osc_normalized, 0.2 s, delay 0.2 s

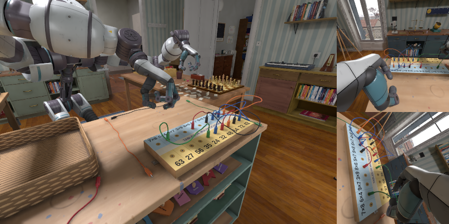R 887 -96 166, 20 -37 -91, 93 35 6, 12, tips 24 35 133, 26 81 135, 8 54 93. L 761 332 223, 1 -47 -88, -100 -3 1, 11, tips 24 -36 134, 26 -81 135, 9 -54 93. Camera 1193 -467 372, -53 74 -41, 82 58 -2

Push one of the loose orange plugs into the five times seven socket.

[-0.019, -0.107, -0.044, 0.206, 0.027, -0.276, 0.80, 0.000, 0.000, 0.000, 0.000, 0.000, 0.000, 0.000, 0.000, 0.000, 0.000, 0.001, 0.000, 0.000, 0.000, 0.000, 0.81, 0.000, 0.000, 0.000, 0.000, 0.000, 0.000, 0.000, 0.000, 0.000]
